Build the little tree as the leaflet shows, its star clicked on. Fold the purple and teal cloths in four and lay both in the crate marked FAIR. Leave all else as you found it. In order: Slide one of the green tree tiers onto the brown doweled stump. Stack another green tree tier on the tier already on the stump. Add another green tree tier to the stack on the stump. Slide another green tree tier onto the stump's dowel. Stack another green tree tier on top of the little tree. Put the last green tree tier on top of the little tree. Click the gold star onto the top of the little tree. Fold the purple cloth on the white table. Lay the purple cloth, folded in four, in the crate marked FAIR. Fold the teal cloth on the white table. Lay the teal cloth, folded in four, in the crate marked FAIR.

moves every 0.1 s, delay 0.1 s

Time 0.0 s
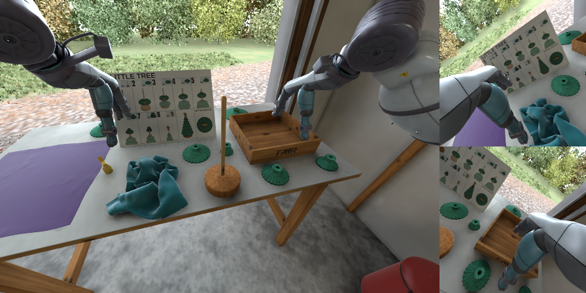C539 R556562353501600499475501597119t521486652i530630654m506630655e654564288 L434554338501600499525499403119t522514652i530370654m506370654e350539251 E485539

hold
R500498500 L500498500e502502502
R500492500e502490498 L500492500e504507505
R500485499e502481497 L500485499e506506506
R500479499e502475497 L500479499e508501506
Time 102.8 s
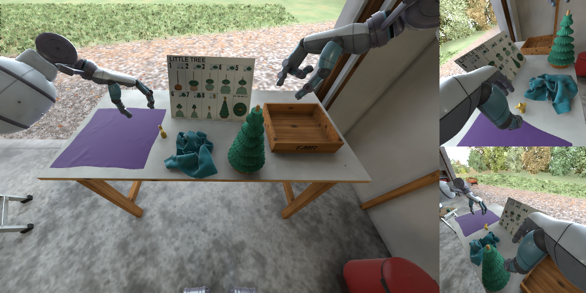C552 R557560349456586475451500587030t522523654i522593655m509554593e666544256 L422599375515598484421501438061t522480653i530398655m506399655e349572270 E500552

R550517501e511494468 L513528524512506510500t500492500i500511500m500511500
R550519501 L510526519510505508500t500493500i500511500m500511500
R550520500 L507523514508504506500t500499500i500505500m500505500e505506505
R550519500 L504518509506502504500t500498500i500505500m500504500
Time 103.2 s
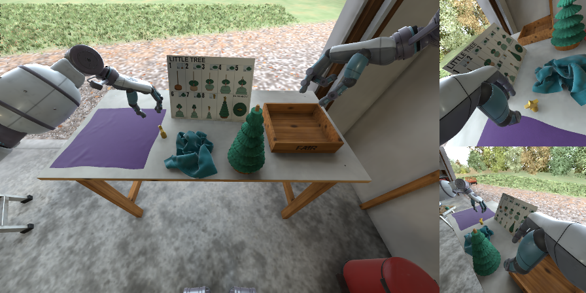C552 R577567349456586475451500587030t522523654i522593655m509554593e670543244 L426610384502600497417500445041t522472653i530411655m506412655e354576275 E500552

R549519500500500499500 L502514504t500500499i500501500m500501500
R543517500 L501508501501500501500t500496499i500504499m500502499
R537515500 Lt500499500i500501500m500501500
R529511501 Li500501500
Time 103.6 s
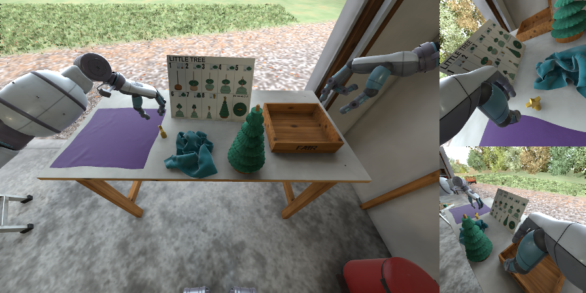C552 R595574349456586475451500587030t522523654i522593655m509554593e672541235 L427614385500600499416500445036t522470653i530414654m506413654e354577275 E500552

R521509501 Lt500497500i500503500m500502500
R511504500 Lt500501500i501500500m501500500
R504502500 Lt500500501i500499500m500499500
Lt500501500m500499500
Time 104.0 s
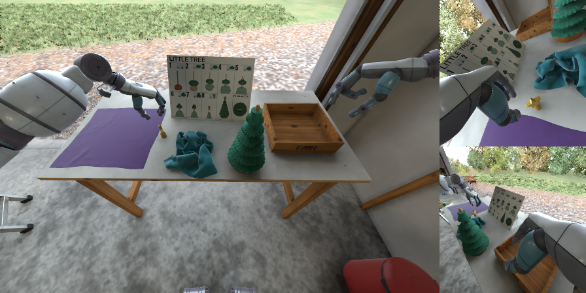C552 R601576349456586475451500587030t522523654i522593655m509554593e673541233 L427613385500600499416500445036t521470653i530414654m506413654e354577275 E500552

hold
R500500500
L502501498
L505502494
L509504488500499500500
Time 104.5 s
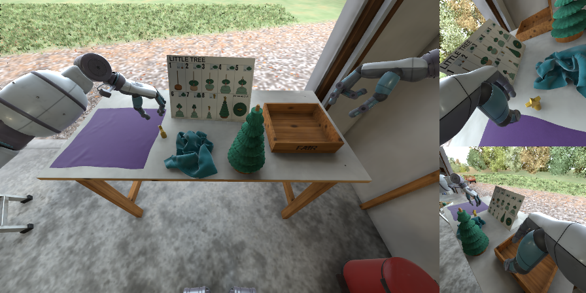C552 R601576349456586475451500587030t522523654i522593655m509554593e673541234 L427614385500600499416500445036t522470653i530414654m506413654e354577274 E500552

L512506482
L514508480500498500500
L513509482
L510509487500499499500
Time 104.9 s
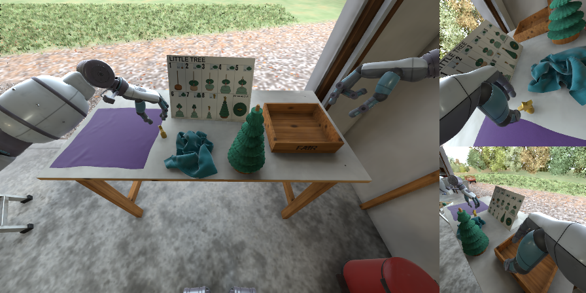C552 R601576349456586475451500587030t522523654i522593655m509554593e673541234 L432616378500600499418499443036t522470653i530414654m506413654e352578270 E500552

L506510493
L502512497
L501513499500500500500
L500515500
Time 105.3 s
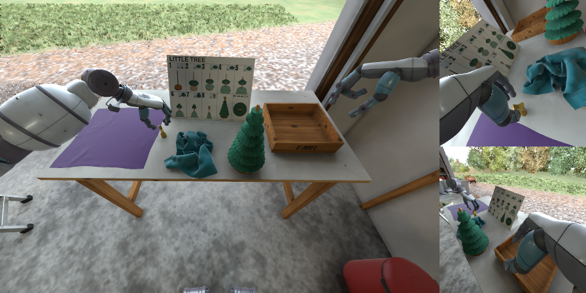C552 R601576349456586475451500587030t522523654i522593655m509554593e673541234 L434621375500600499418500443036t522470653i530414654m506413654e351580268 E500552

L500516500
L500515500
L500511500
L500507500
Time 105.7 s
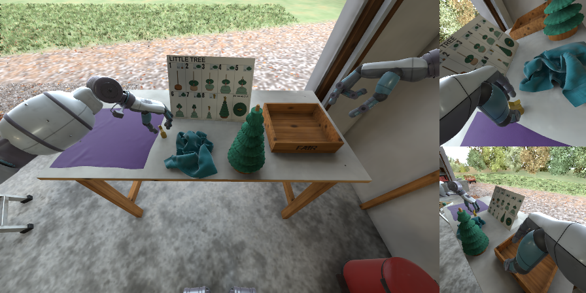C552 R601576349456586475451500587030t522523654i522593655m509554593e673541234 L434627375500600499418500443036t522470653i530414654m506413654e352582267 E500552

hold
hold
Lt500499500i500501500m500501500
Lt500496500i500504500m500505500
hold
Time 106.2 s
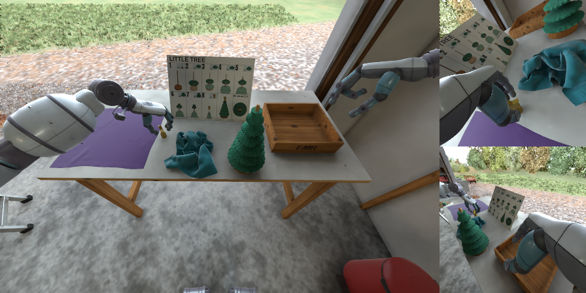C552 R601576349456586475451500587030t522523654i522593655m509554593e673541234 L434628375500600499418500443033t522469653i530415654m506415654e352582267 E500552

Lt500496500i500504500m500505500
Li500504500m500505500
Lt500497500i500504500m500505500
Li500504500m500505500
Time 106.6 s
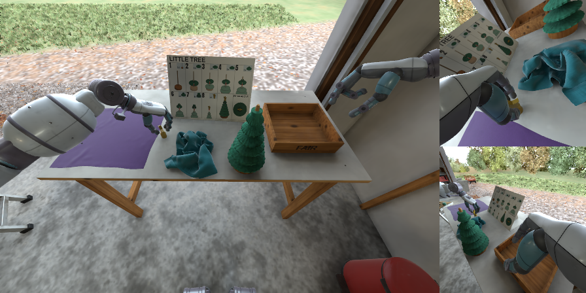C552 R601576349456586475451500587030t522523654i522593655m509554593e673541234 L434628375500600499418500443024t522465653i530420654m506421654e352582267 E500552

Lt500497500i500504500m500505500
Lt499497500i500504500m500505500
Lt499497500i500504500m500505500
Lt500497500i500505500m500505500
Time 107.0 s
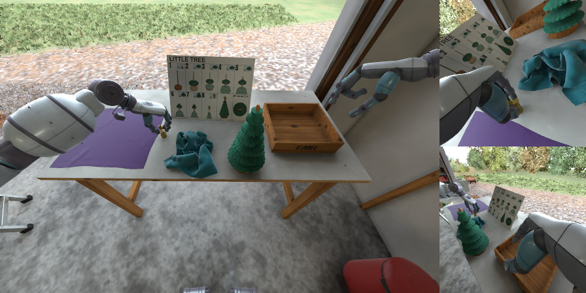C552 R601576349456586475451500587030t522523654i522593655m509554593e673541234 L434628375500600499418500443014t521461653i529426654m506428655e352582267 E500552

Lt500496500i500505500m500505500
Lt500496500i500505500m500505500
Lt500499500i500501500m500501500
Lt501487496i500508497m500503498
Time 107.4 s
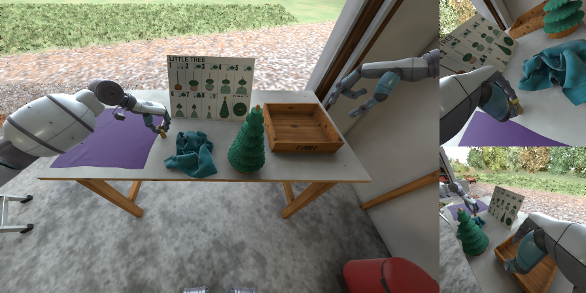C552 R601576349456586475451500587030t522523654i522593655m509554593e673541234 L434628375500600500418500443009t521460653i530429655m506432655e352582267 E500552

Lt503475490i500515493m500507495
Lt504467486i499521490m501511494
Li499520491
L500499500i500521491m501512494
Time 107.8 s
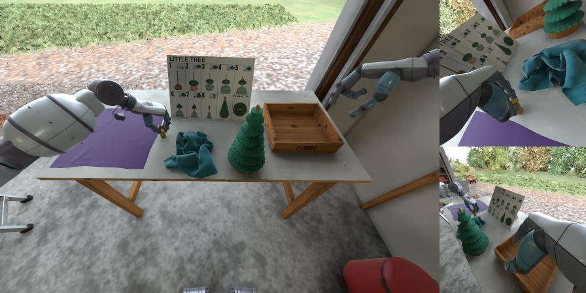C552 R601576349456586475451500587030t522523654i522593655m509554593e673541234 L434628375500600499418500443005t521457652i528430654m506432654e352582267 E500552

L500497500
L500493500
L500488500
L500484500
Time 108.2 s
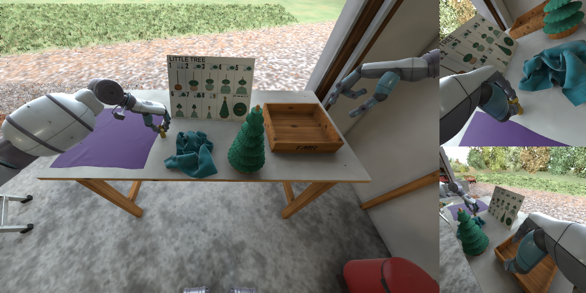C552 R601576349456586475451500587030t522523654i522593655m509554593e673541234 L434626375500600499418500443005t521457652i530430654m506432654e352581267 E500552

L500485500e498491502
L500488500
L500493500
hold
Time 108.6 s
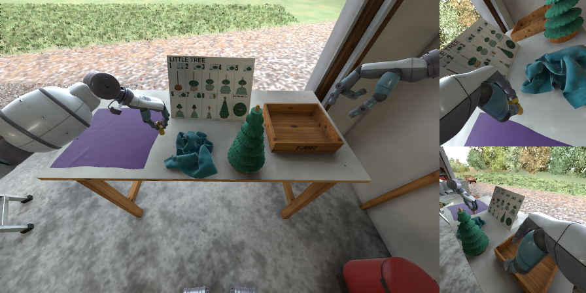C552 R601577349456586475451500587030t522523654i522593655m509554593e673541234 L434621375500600500418500443005t521457652i530430654m506432654e351579268 E500552

hold
hold
L506494498500497500500
L512488496500495500500
L520481493501493500500
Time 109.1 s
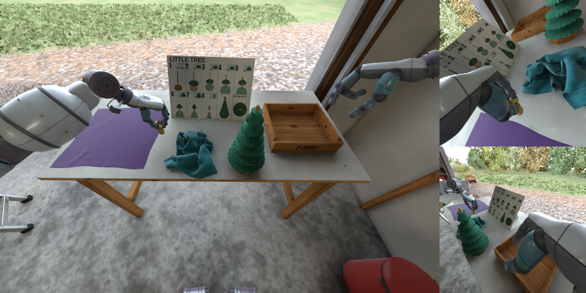C552 R601577349456586475451500587030t522523654i522593655m509554593e673541234 L436619374500600499419500441005t521457652i530430654m506432654e351579269 E500552

L524476491501491500500
L530470488501488500500
L535466486501486500500
L538464486501486499500
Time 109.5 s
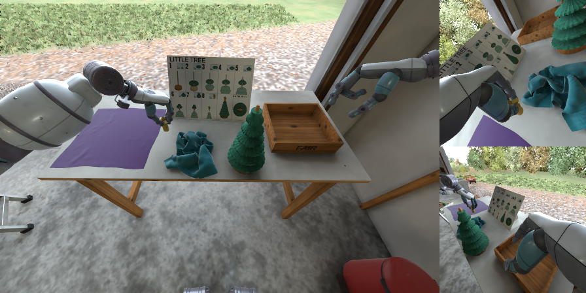C552 R601577349456586475451500587030t522523654i522593655m509554593e673541234 L448607370500600500430500428005t521457652i530430654m506432654e352577272 E500552

L538462486501486499500
L537463486501487500500
L537462486501487500500e518494529
L538462486501488500500e520492532
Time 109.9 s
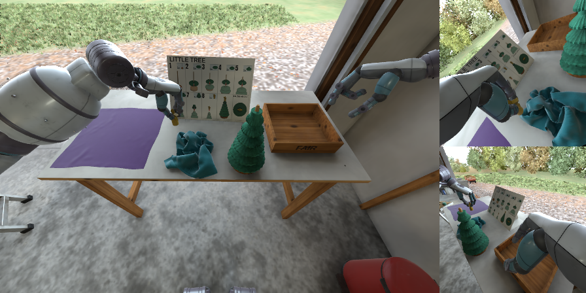C552 R601577349456586475451500587030t522523654i522593655m509554593e673541234 L461594365500600502443502418005t521457652i530430654m506432654e358576281 E500552

L538462486501489500500
L538463486501489500500
L537463486500489500500
L537462486500490500500
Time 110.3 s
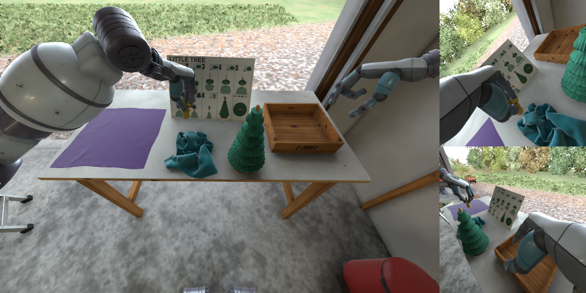C552 R601577349456586475451501587030t522523654i522593655m509554593e673541234 L476579359500600503457503410005t521457652i530430654m506432654e369572295 E500552

L537462486501490500500
L538462485501489500500e540475539
L538462485501489500500e535456537
L538462486501489500500e527436532
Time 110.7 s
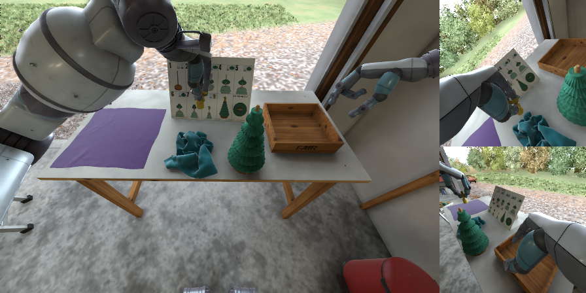C552 R601577349456586475451501587030t522523654i522593655m509554593e673541234 L491564353500600504471504404005t521457652i530431654m506432654e384562311 E500552

L537464486500490500500e524425526
L536468485500490499500e527429521
L535475485500491499500e529436516
L535483485501492499500e530443512
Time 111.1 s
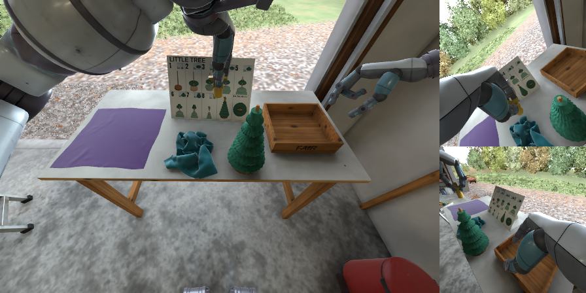C552 R601577349456586475451501587030t522523654i522593655m509554593e673541234 L508549347499600505487505401005t521457652i530431654m506432654e395534320 E500552

L533489485501492500500e528444508
L529497484500494500500e526454506
L524500486500495500500e522463503
L518503490500496499500t505469488m501513494e517474501
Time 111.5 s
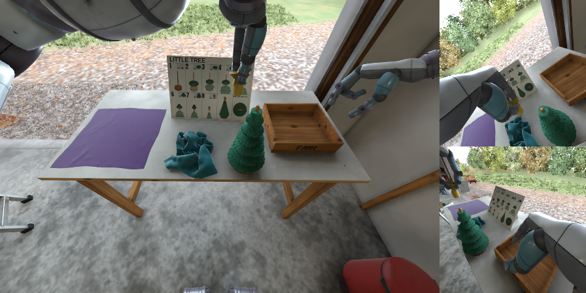C552 R601577349456586475451501587030t522523654i522593655m509554593e672541234 L520547341498600505496505400005t521457652i530431654m506432654e406515323 E500552

Re500498499 L514501493e513482500
L507502496e507492500
L503498498500500500500
hold
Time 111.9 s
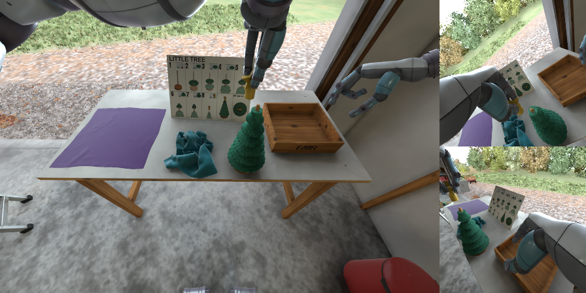C552 R601576349456586475451500587030t522523654i522593655m509554593e673541233 L524546339499600506499506400005t522457652i530430654m507432655e409509323 E500552

hold
hold
L504501501e503496500
L509502500e507490500
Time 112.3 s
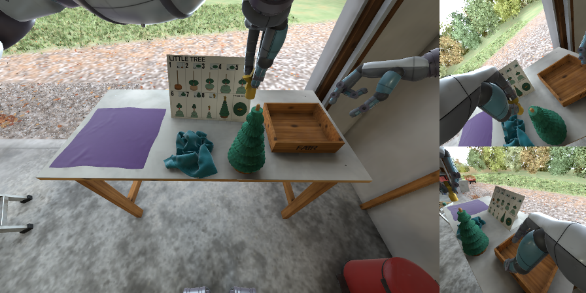C552 R601576349456586475451500587030t522523654i522593655m509554593e673540233 L523546338499600505499505400005t522457652i530430654m507432655e410508323 E500552

L514504500499500501500e512481499
L516505499e515474497
L515505499499500501500m500514492e514477497
L511503500e511482497
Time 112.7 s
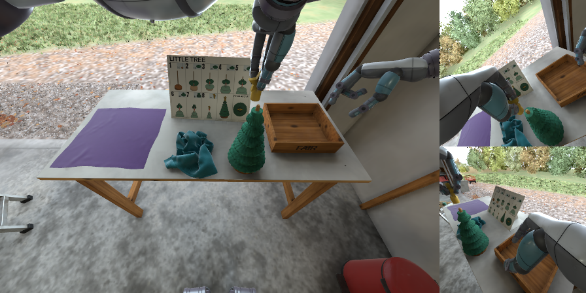C552 R601577349456586475451500587030t522523654i522593655m509554593e673541234 L529549339497600504499504400005t522457652i530430654m507432655e415500322 E500552

L506504500
L502504500500500500500
L500507500
L500508500
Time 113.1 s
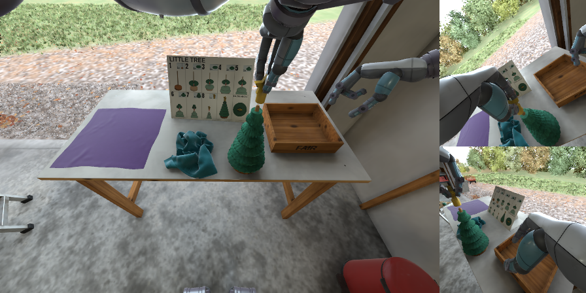C552 R601577349456586475451500587030t522523654i522593655m509554593e673541234 L531551339497600504499504400005t522457652i530430654m506432654e417499322 E500552

L500509500
L500509500
L499508500
L500506500
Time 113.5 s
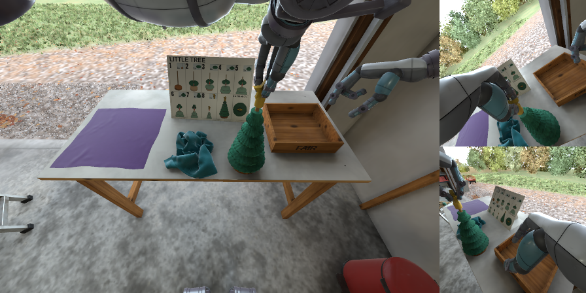C552 R601577349456586475451500587030t522523654i522593655m509554593e673541234 L531555339497600504499504400005t522457652i530430654m506432654e417501323 E500552

hold
L500501500
hold
hold
